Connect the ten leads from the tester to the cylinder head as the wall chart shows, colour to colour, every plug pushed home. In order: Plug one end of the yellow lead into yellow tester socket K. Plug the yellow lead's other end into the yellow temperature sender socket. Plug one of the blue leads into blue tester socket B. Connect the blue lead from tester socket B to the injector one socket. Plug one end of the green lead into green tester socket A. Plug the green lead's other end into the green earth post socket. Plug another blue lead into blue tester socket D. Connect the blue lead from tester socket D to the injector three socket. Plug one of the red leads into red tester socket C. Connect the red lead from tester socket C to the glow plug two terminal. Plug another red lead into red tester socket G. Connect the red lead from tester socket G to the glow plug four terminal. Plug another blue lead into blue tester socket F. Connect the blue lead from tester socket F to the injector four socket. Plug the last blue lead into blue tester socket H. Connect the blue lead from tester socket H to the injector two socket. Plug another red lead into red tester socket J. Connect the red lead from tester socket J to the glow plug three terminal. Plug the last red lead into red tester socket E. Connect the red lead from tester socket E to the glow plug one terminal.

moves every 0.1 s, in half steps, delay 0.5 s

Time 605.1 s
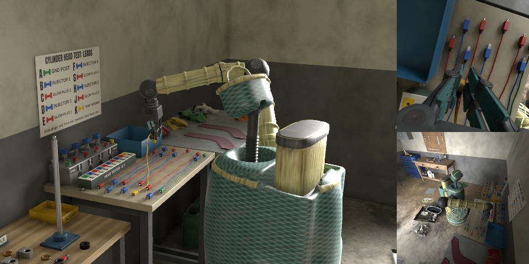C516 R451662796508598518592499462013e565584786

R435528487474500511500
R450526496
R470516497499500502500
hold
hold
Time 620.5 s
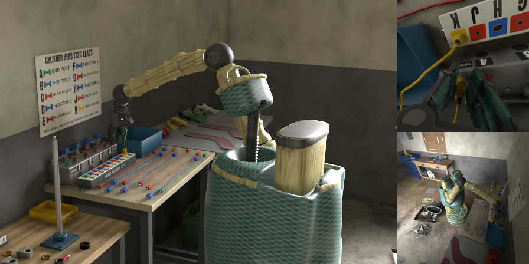C516 R407664786479594527421500438023e521562728

R541436439474512496500e559480506
R550472418461518493500e552488518
R551496405454522491500e547492524
R552500401451522491500
R552506401451524491500
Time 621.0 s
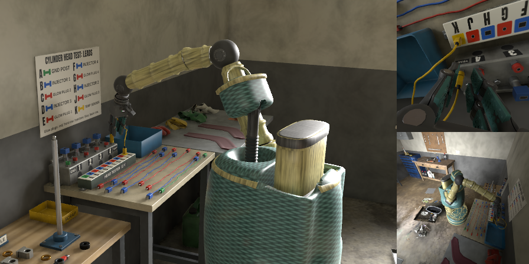C516 R410651781479594526421499439023e526559724

R552512403451524491540
R550522401449522492540
R550526403449522492540
R549528406451522491500
R549530404451522491500
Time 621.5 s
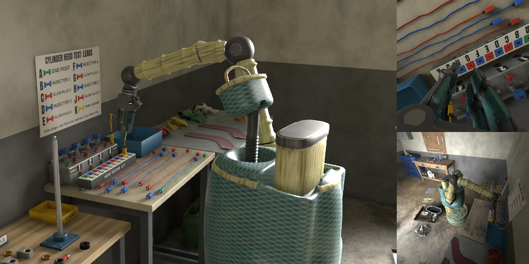C516 R425645755487599489410484460023e543555729

R549530406451522491500
R551530405450524490500
R549528406451524491500
R547530406451522493500
R548536410451522491500
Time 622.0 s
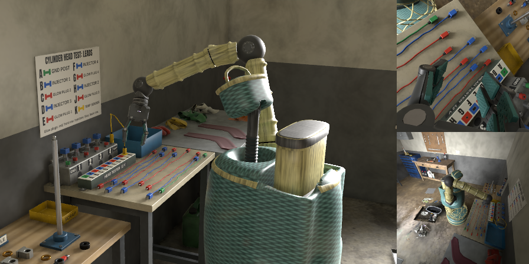C516 R439652729487586450403479489064e555556739

R547542412451522491500
R544556417453522493500
R540568428459520493500
R528552454474514494500
R512522483489506498500
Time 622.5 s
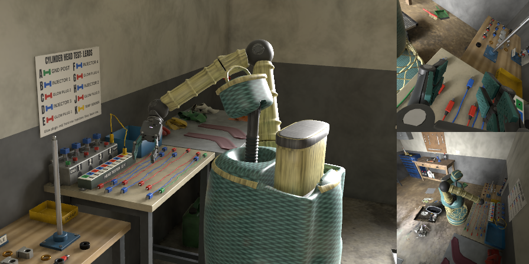C516 R450660706480561424402487515064e564560753

hold
hold
hold
hold
R495512489500500500464
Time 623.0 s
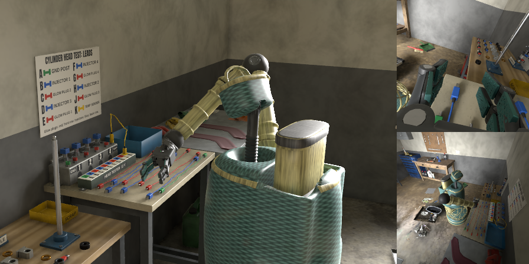C516 R460673689469535412406501533064e563578779

R491528482498502500500
R492540483498504500500
R498544492
R500538498500502502500
R498528499
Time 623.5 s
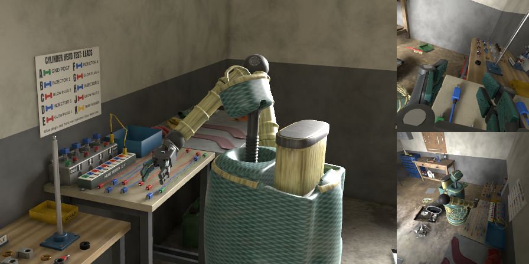C516 R460673689469535412406501533064e564579781

R500516498
hold
hold
R500500500500500500472
R500502500
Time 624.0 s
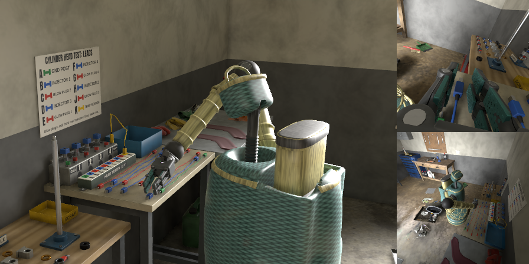C516 R459683686467534412406500535028e555587787

hold
hold
R500500500
hold
hold
R494470501503500497500
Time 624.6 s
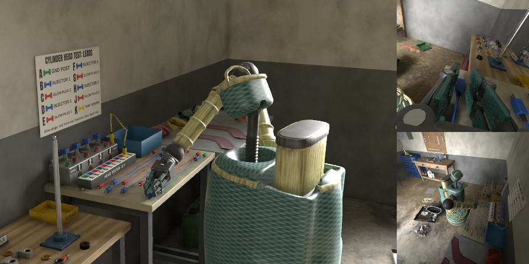C516 R459685686467534412406500535015e554588789

R488442503507500496500
R486428501521500493500e545414413
R484428504530500489500e548406392
R477426508537500485500e539404373
R457428510543500483500e516412362
R432440519549500482500e481430365
R412466526551500479500e440452383
